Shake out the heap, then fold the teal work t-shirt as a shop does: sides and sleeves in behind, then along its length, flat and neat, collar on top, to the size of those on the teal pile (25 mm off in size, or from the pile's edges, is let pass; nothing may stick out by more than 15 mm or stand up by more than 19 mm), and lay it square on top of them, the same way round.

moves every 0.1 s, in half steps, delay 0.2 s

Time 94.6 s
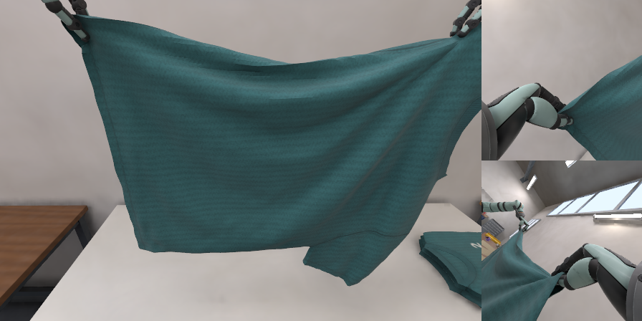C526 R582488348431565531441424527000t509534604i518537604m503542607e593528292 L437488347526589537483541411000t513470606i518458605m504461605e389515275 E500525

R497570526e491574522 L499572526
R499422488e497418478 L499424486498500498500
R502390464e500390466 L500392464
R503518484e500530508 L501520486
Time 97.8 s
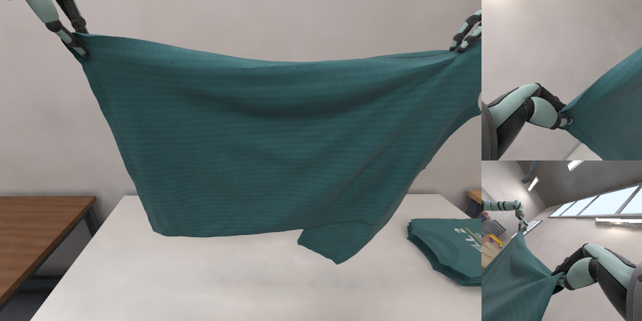C526 R583500349431565532441424527000t509534604i518537604m503542607e594543298 L436500348526589537484542411000t513470606i518458605m504461605e382521275 E500525

B441500501
B446500501
B453500500
B463500500
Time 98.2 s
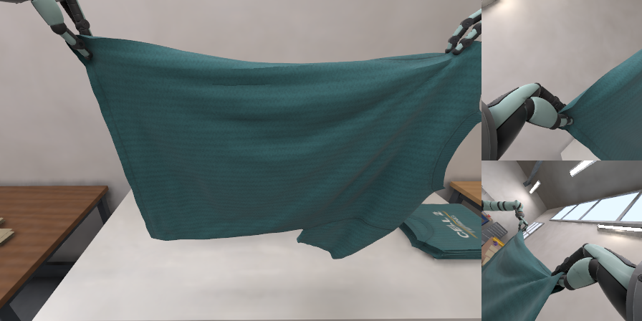C526 R583501351431565532441424527000t509534604i518537604m503542607e594542298 L436500350526589537484542411000t513470606i518458605m504461605e383522275 E500525

B475500500
B488500500
hold
hold
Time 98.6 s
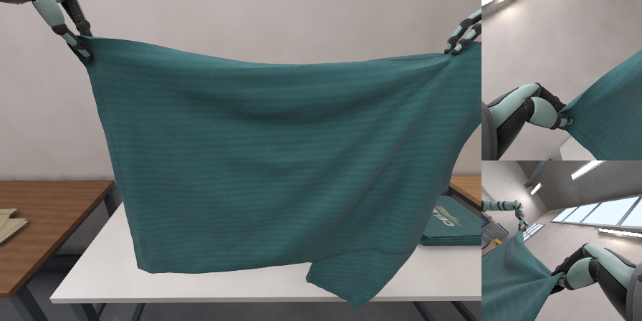C526 R583500351431565532441424526000t509534604i518537604m503542607e594542300 L436500350526589537484542411000t513470606i518458605m504461605e383522277 E500525

hold
hold
hold
hold
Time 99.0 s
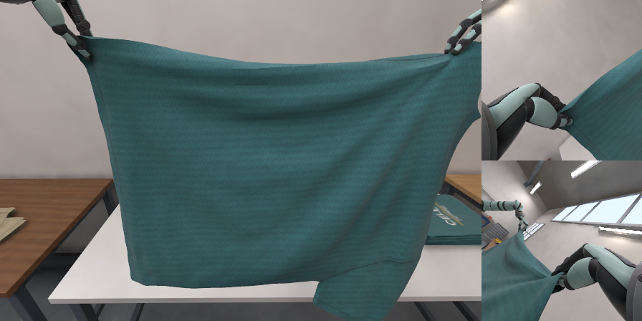C526 R583501350431565531441424527000t509534604i518537604m503542607e594542295 L436501349526589536484541410000t513470606i518458605m504461605e383522272 E500525

hold
hold
hold
hold
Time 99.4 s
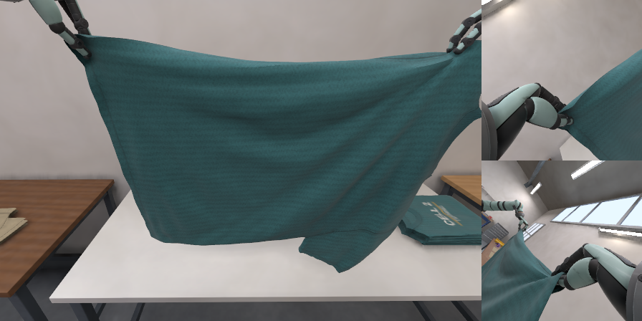C526 R583500350431565532441424527000t509534604i518537604m503542607e594542297 L436500349526589537484542411000t513470606i518458605m504461605e383522274 E500525

R500496496
hold
hold
hold
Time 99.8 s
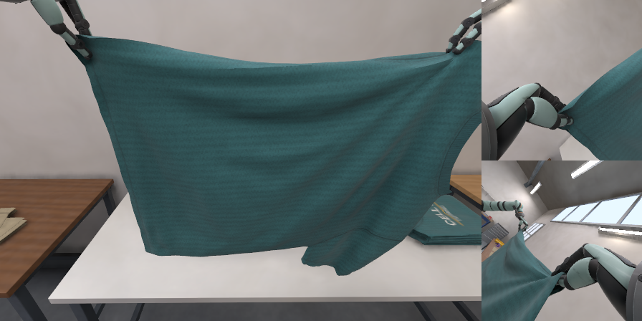C526 R583501350431565532441424527000t509534604i518537604m503542607e594542296 L436501349526589537484541410000t513470606i518458605m504461605e383522273 E500525

hold
hold
hold
hold
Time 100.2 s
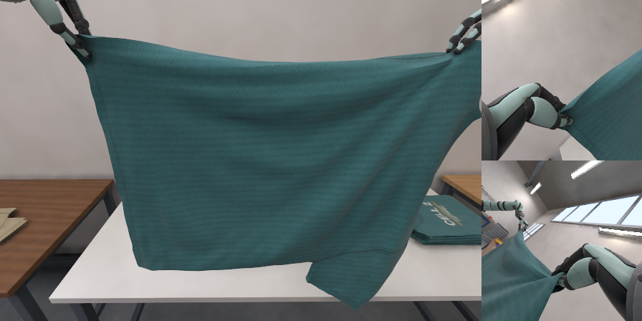C526 R583501350431565532441424527000t509534604i518537604m503542607e594542297 L436500349526589537484542411000t513470606i518458605m504461605e383522274 E500525

hold
hold
hold
hold
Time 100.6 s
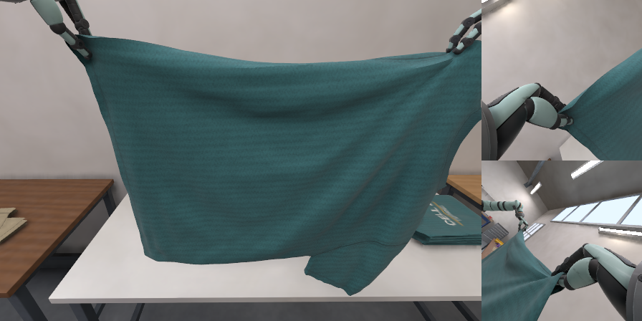C526 R583501350431565532441424527000t509534604i518537604m503542607e594542296 L436501349526589537484542410000t513470606i518458605m504461605e383522273 E500525

hold
hold
hold
hold
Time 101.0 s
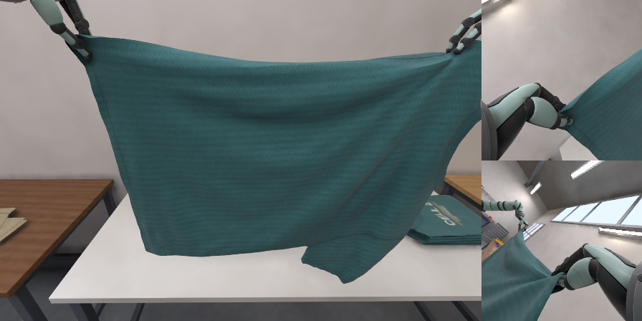C526 R583501350431565532441424527000t509534604i518537604m503542607e594542296 L436501349526589537484542410000t513470606i518458605m504461605e383522273 E500525

hold
hold
hold
hold
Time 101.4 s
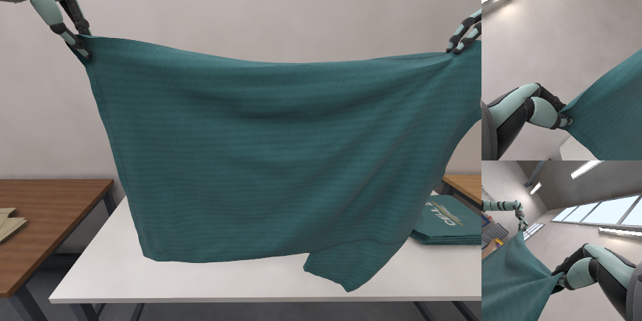C526 R583501350431565532441424527000t509534604i518537604m503542607e594542296 L436501349526589537484542411000t513470606i518458605m504461605e383522273 E500525

hold
hold
hold
hold
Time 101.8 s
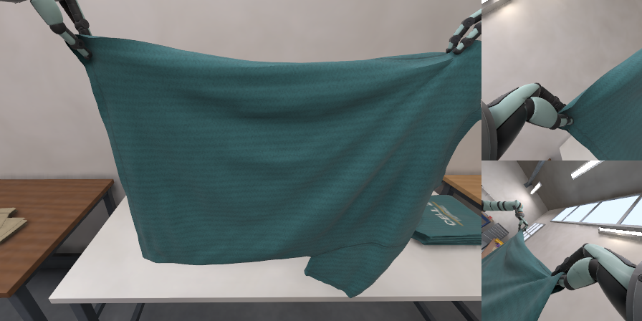C526 R583501350431565532441424527000t509534604i518537604m503542607e594542296 L436501349526589537484542410000t513470606i518458605m504461605e383522273 E500525

hold
hold
hold
R500500496 L500500496
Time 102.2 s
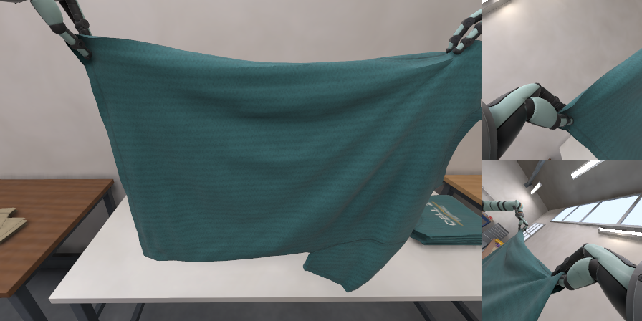C526 R583501350431565532441424527000t509534604i518537604m503542607e594542296 L436501349526589537484542411000t513470606i518458605m504461605e383522273 E500525

R500508498e512514497 L500508496e502514506
R498520498e518528493 L498520498e501528510
R500532498e518540497 L500532500e501540512
R500538498e516548499 L500540500e499544510
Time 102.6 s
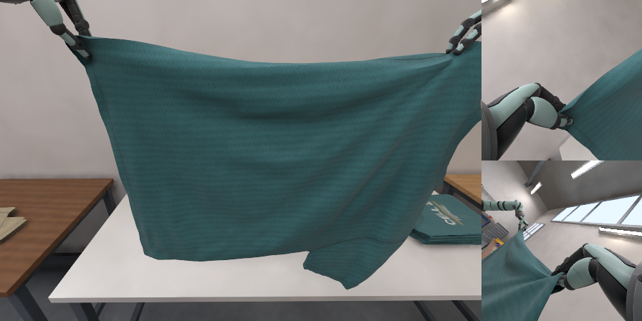C526 R583501350431565532441424527000t509534604i518537604m503542607e595542296 L436501349526589537484542411000t513470606i518458605m504461605e383521273 E500525

R500548500e518558499 L500548500e496550508
R500546498e516554501 L498544498e497548510
R500540496e512550503 L498540496e497546510
R498538496e510548503 L498538496e499544510
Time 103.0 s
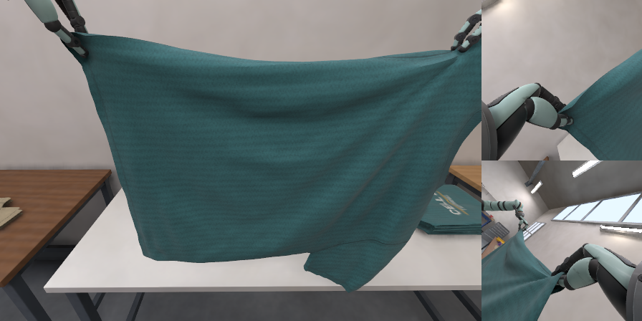C528 R583502347431565532441424527000t509534604i518538604m503542607e600546291 L436502346526589537484542410000t513470606i518458605m504461605e382523271 E500525

R498536496498500500500e510546505 L498538496498500500500e499544512
R500538498e510546505 L500538498e499546512
R500538498e510548505 L500538498e499546512
R500542498e512554505 L500542498e495550512
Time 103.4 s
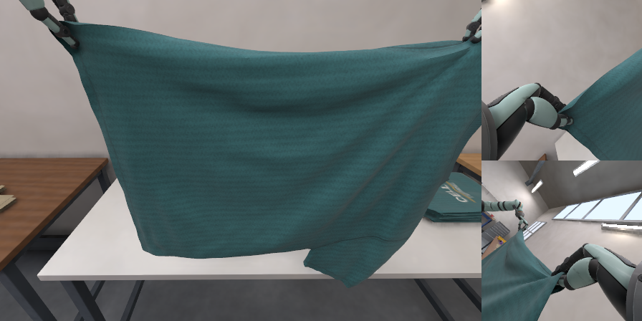C529 R583501344431565531441424528000t509534604i518538604m503542607e602545288 L436501343526590536484541410000t513470606i518458605m504461605e381521269 E500525

R500538496e510550507 L498538498e497548512
R500540496e510550507 L498540496e497548512
R498540496e510550507 L498540496e497548512
R498538496e512550507 L498538496e497548514
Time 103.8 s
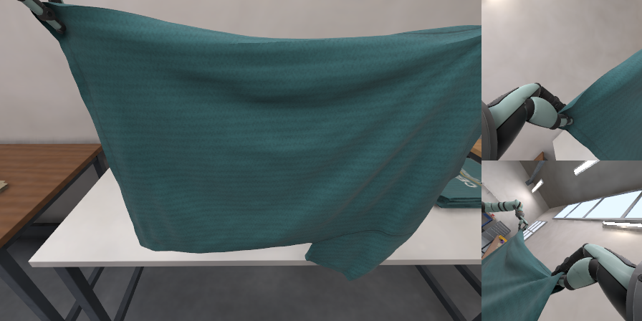C532 R583500339431565531441424528000t509534604i518538604m503542607e605545283 L436500338526590536484541410000t513470606i518458605m504461605e381520266 E500525

R500536496e510548507 L500538496e497548514
R500538496e512550507 L500540496e497548514
R498540494e514552505 L498540496e495550514
R500538494e514548505 L498536494e497548514
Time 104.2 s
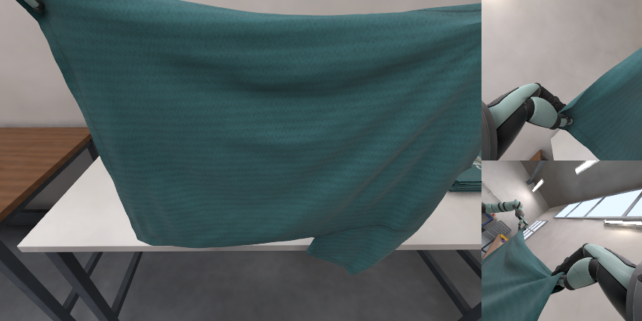C535 R583497332431565531441424528000t509534604i518538604m503542607e609545278 L436497330526590536484541410000t513470606i518458605m504461605e380520262 E500525

R500528492e510540507 L500528492e501544518
R500516492502500500500e508528506 L500518492502500500500e503536518
R498504492e506514500 L498504492e501520510
R498496492e504504498 L498496492e500506504
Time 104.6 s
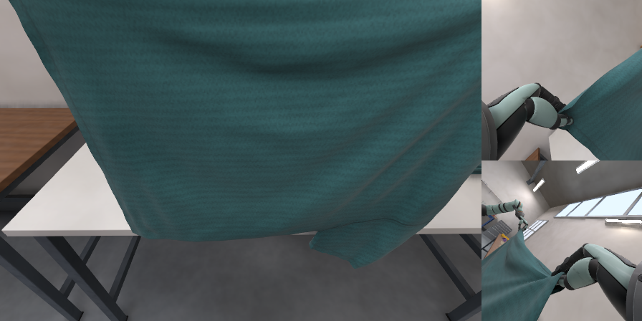C537 R583493325431565532441424528000t509534604i518538604m503542607e611542272 L436493324526590536484541410000t513470606i518458605m504461605e380517258 E500525

R500496492
hold
hold
hold
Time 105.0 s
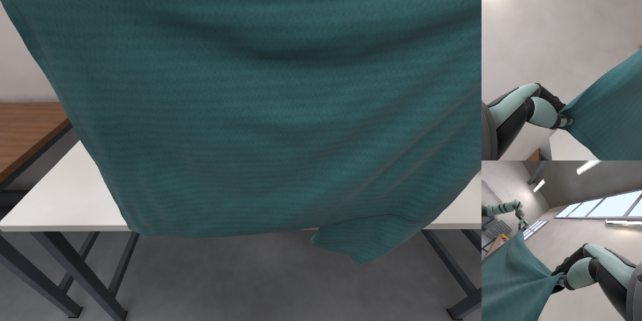C538 R583491323431565532441424527000t509534604i518538604m503542607e612541270 L436490322526589537484542411000t513470606i518458605m504461605e380517258 E500525

L498500500
hold
hold
hold
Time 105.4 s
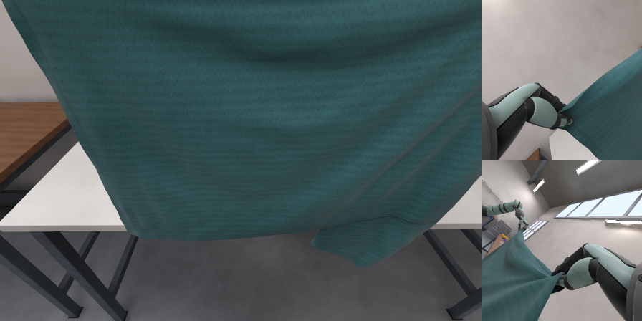C538 R583491323431565532441424527000t509534604i518538604m503542607e612541270 L436491322526589537484541410000t513470606i518458605m504461605e380517257 E500525

hold
hold
hold
hold
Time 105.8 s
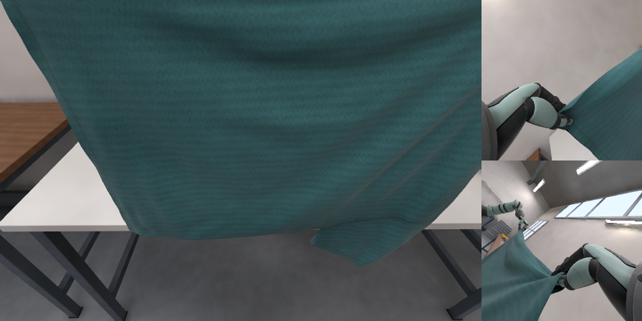C538 R583491323431565532441424527000t509534604i518538604m503542607e612541270 L436491322526589537484542410000t513470606i518458605m504461605e380517258 E500525

hold
hold
hold
hold
